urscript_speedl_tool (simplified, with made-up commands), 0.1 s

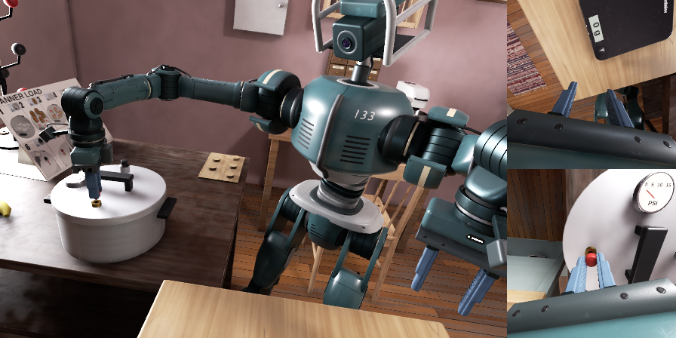R -328 407 624, 1 100 0, -23 0 97, 18. L 294 303 298, 0 100 0, -81 0 59, 48. Base. Camera 588, 5 44 90, 99 -12 0

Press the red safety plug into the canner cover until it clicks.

right: speedl(in_tool([0.000, 0.001, 0.043, 0.00, 0.00, 0.00]), a=5)
right: rq_move(232)
left: speedl(in_tool([0.000, 0.000, 0.000, 0.00, 0.00, 0.00]), a=5)
left: rq_move(145)
set_base([0.000, 0.000, 0.00])
